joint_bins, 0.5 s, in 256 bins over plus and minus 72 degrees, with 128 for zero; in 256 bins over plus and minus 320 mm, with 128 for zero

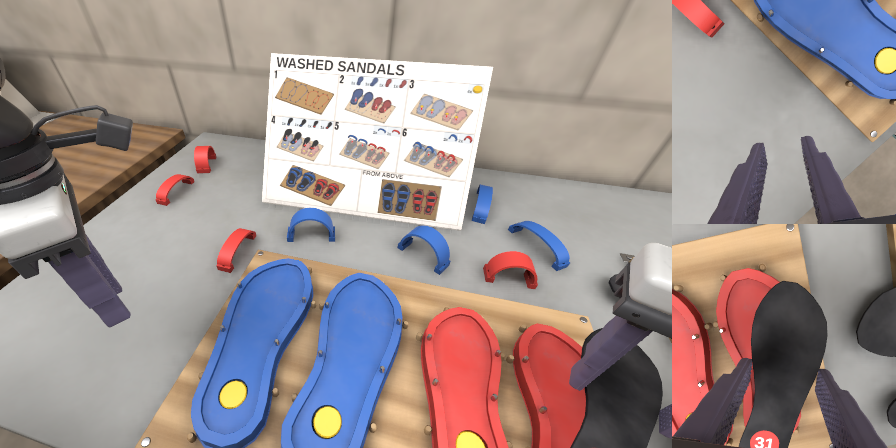R joints 109 57 -97 128 -77 92 -90, 350 -221 95, 1 -2 -100, -34 -94 1, 64. L joints 105 85 -85 132 -75 104 12, 299 340 114, 0 -1 -100, -60 -80 1, 35. Torso joints 279. Base. Camera 151 22 436, 72 20 -66, 26 -96 0

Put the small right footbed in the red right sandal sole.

126 110 133 136 131 124 121 108 128 128 128 128 128 128 128 71 128 128 128 128
